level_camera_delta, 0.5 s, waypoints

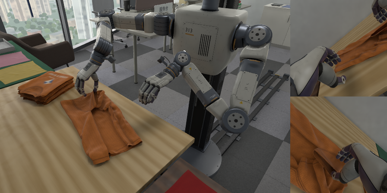R -268 507 818, -1 100 -1, -76 -2 -65, 41, tips 15 19 124, 21 75 126, 4 75 125, -12 75 122, -27 77 110. L 7 480 706, -33 91 -26, 71 42 56, 44, tips 14 -17 124, 21 -76 125, 4 -76 125, -13 -77 122, -28 -78 109. Base. Camera 1387, 0 55 84, 100 0 0

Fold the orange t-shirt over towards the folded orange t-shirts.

R516492489499460500507t500496500i500503500m500503500r500503500l500503500 L500500500500500500501t500500500i500501500m500500500r500501500l500500500 B500500500
